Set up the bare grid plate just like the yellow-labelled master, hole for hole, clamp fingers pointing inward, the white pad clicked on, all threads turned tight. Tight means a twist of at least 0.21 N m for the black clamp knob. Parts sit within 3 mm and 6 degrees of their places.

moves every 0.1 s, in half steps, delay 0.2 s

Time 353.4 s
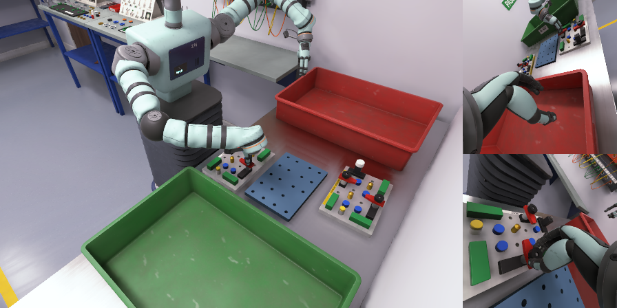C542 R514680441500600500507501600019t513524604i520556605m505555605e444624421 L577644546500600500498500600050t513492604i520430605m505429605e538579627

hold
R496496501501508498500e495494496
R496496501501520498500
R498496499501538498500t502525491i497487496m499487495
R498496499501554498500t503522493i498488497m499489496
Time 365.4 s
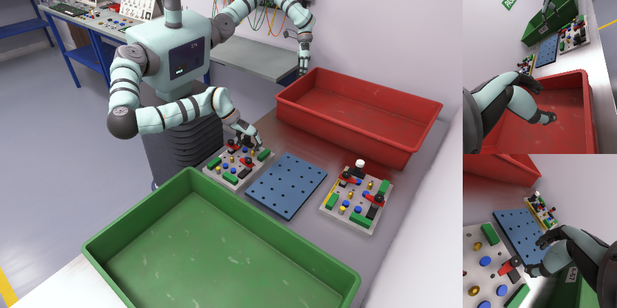C542 R514659439502600500592498461044t513511604i520567605m505568605e425616413 L577644546500600500498500600050t513492604i520430605m505429605e538579627

R471410413500510500500
R462434397500512500500
R452456390500514500500
R443476386499514502500
R434490387499514502500
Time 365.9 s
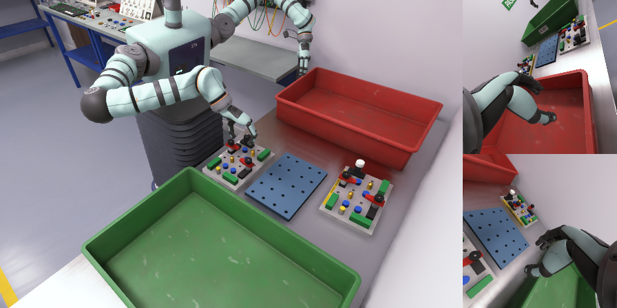C542 R506636416502600500588498453044t513511604i520568605m505568605e413600412 L576644546500600500498500600050t513492604i520430605m505429605e538579627

R428496392500516500500
R422498396500516500500
R418498401500514500500
R413498405499514502500
R406498412497514501500
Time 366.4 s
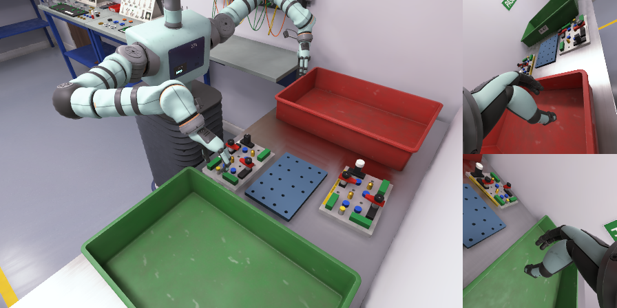C542 R487634386502600500581499441044t513511604i520568605m505568605e396597413 L576644546500600500498500600050t513492604i520430605m505429605e538579627

R400498416498514499500
R397498421500514500500
R394498428499514502500
R390498433499512502500
R386498438500512500500 L499498502
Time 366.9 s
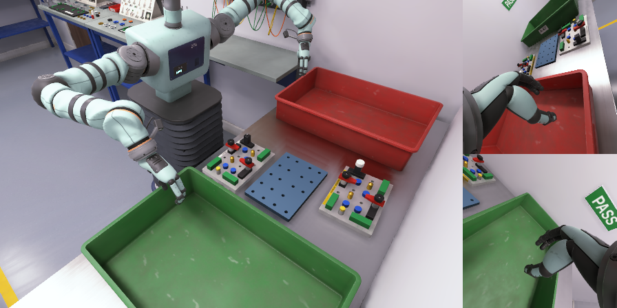C542 R461634363502600500572499431044t513511604i520568605m505568605e382593418 L576644546500600500498500600050t513492604i520430605m505429605e538579627

R383500446500514500500
R383500454499514502500
R385502459499512502500
R395504467499510502500
R411504477500508500500
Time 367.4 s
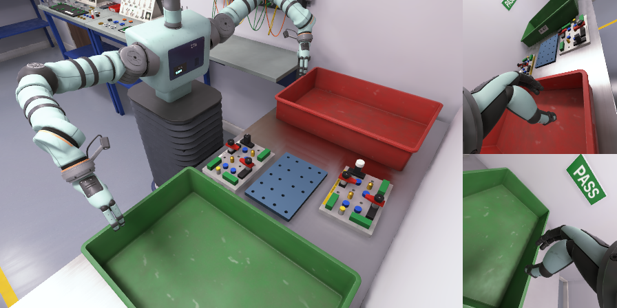C542 R429635347501600500564499423044t513511604i520568605m505568605e373588424 L576644546500600500498500600050t513492604i520430605m505429605e538579627

R433504485500508500500
R460506494
R477506498499502502500
R489502500
hold
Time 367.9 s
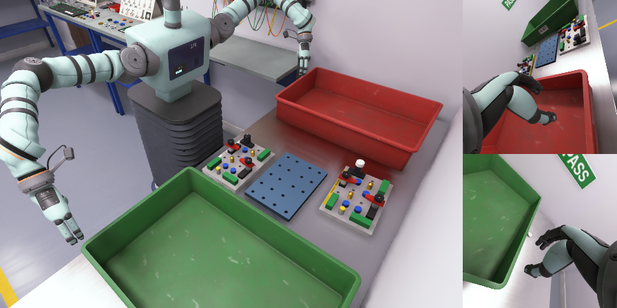C542 R411637342501600500559499419044t513511604i520568605m505568605e369585427 L576644546500600500498500600050t513492604i520430605m505429605e538579627

hold
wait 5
R501498504
hold
hold
hold
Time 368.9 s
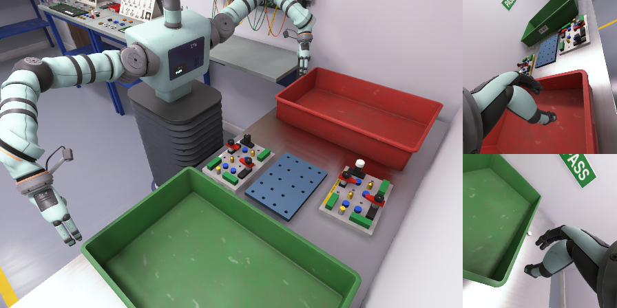C542 R410638342501600500559500419044t513511604i520568605m505568605e369585428 L576644546500600500498500600050t513492604i520430605m505429605e538579627

B499498501
B497492507
B494483514
B491474522
B488465529
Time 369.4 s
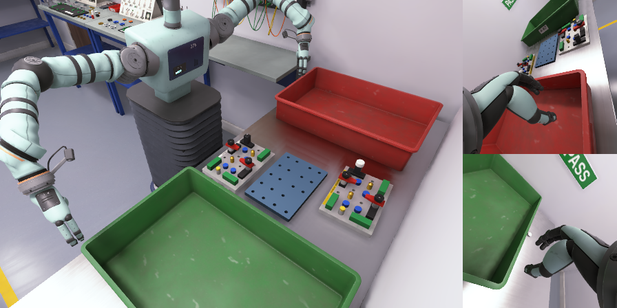C542 R412637341500600500560500420044t513511604i520568605m505568605e369585426 L575645547500600500497500600050t513492604i520430605m505429605e536579627

B485457536
B483450541
B481444546
B480440549
B479437552
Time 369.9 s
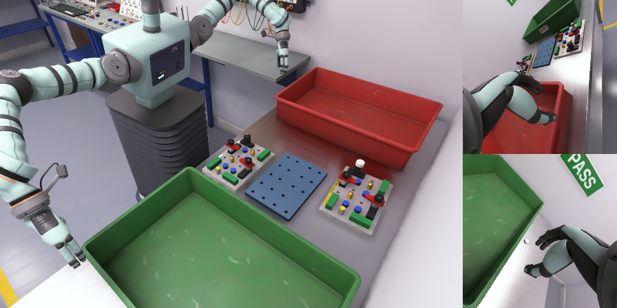C542 R417637327501600500570499428044t513511604i520568605m505568605e365585408 L552644553500600500484500599050t513492604i520430605m505429605e507579627

B479436552
B479437552
B480439551
B481442548
B482447544
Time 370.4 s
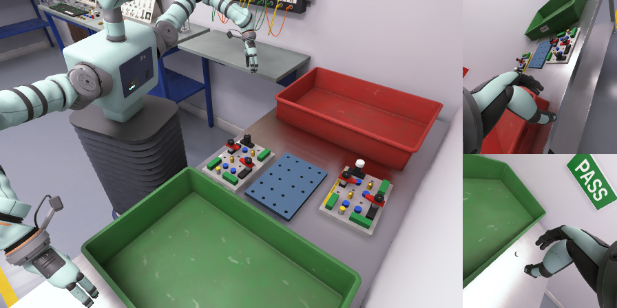C542 R430638308501600500583500443044t513511604i520568605m505568605e363585378 L518644555500600500465500594050t513492604i520430605m505429605e460579620

B484453538
B487460532
B489468526
B492478519
B496488511
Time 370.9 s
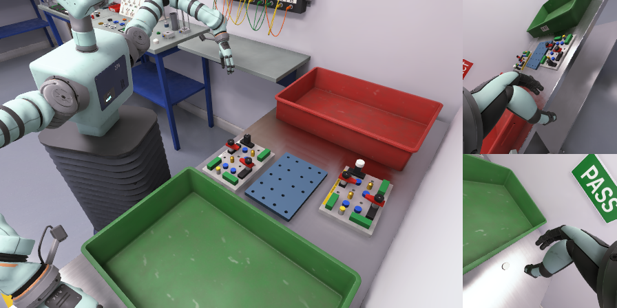C542 R442638295501600501590500456044t513511604i520568605m505568605e366585353 L492644553501600500451500587050t513492604i520430605m505429605e424579607

hold
hold
hold
hold
hold
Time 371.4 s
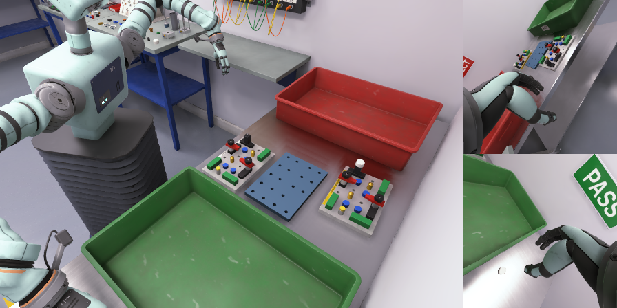C542 R446637294501600500591500459044t513511604i520568605m505568605e367585347 L489645553500600500449500586050t513492604i520430605m505429605e415579604

R498502489t500502500 L496496499
R502512484t500508500i500497500m500497500
R505540487t500502500i500498500m500498500
R503570492t500507500i500496500m500497500
R501596496t500497500i500499500m500499500
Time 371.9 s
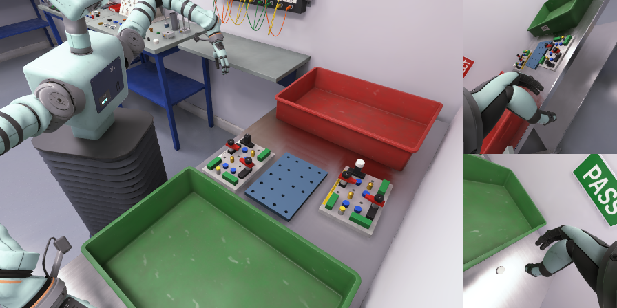C542 R446640291501600501591500459040t513515604i520567606m505567605e368587346 L488644553500600500449500586050t513492604i520430605m505429605e415579604

R499612497
R499616497t500496500m500501500
R500610500
R499592502
R499570502
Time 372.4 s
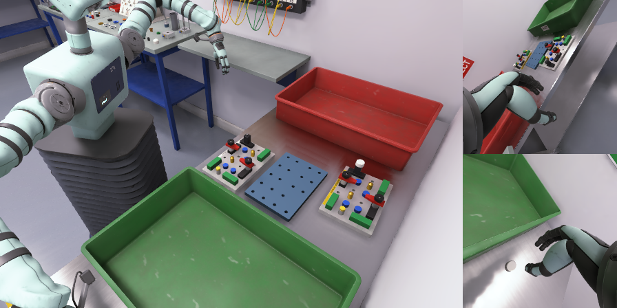C542 R447669289501600501591500459040t513513604i520565606m505565605e373600344 L488644553500600500449500586050t513492604i520430605m505429605e415579604

R497546503
R497528503
R497514501
R500504500
hold
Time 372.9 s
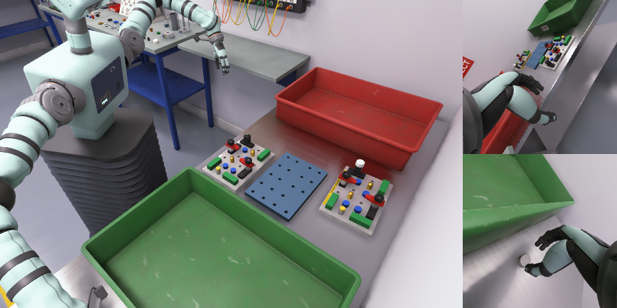C542 R446685290501600501591500459040t513513604i520565606m505566605e376612344 L488644553500600500449500586050t513492604i520430605m505429605e415579604

hold
hold
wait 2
Re493520502
Re486530504
Re488526504
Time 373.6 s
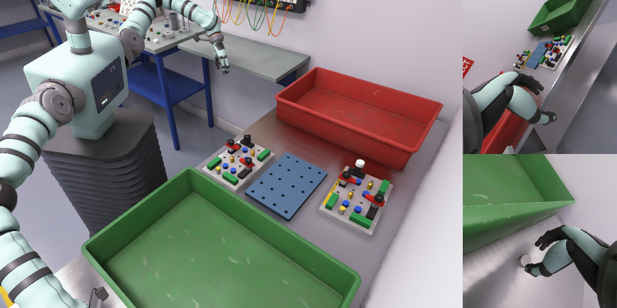C542 R447685290501600500591499459040t513513604i520565606m505566605e377612344 L488644553500600500449500586050t513492604i520430605m505429605e415579604

Re492526504
hold
hold
R499498502
R497506501500498500500
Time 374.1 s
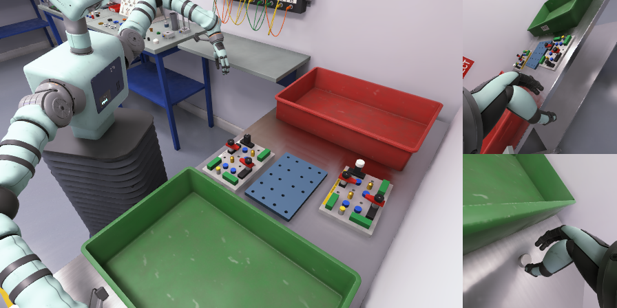C542 R447686289501600500591500459040t513513604i520565606m505566605e374619344 L488644553500600500449500586050t513492604i520430605m505429605e415579604

R496514501
R496524501498498499500
R496530501
R497526501
R498518499t500503500i500497500m500497500
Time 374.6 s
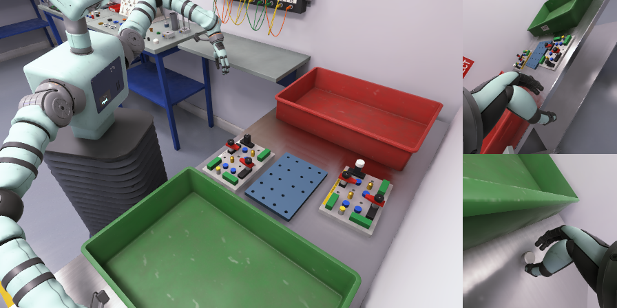C542 R446690289501600500592499460040t513513604i520565606m505566605e374622345 L488644553500600500449500586050t513492604i520430605m505429605e415579604

R499510502t500505500i500495500m500495500
R499502502t500505500
Rt500503500i500498500m500499500
R497498501t501509498i500495499m500496499
Rt500503500i500497500m500496500
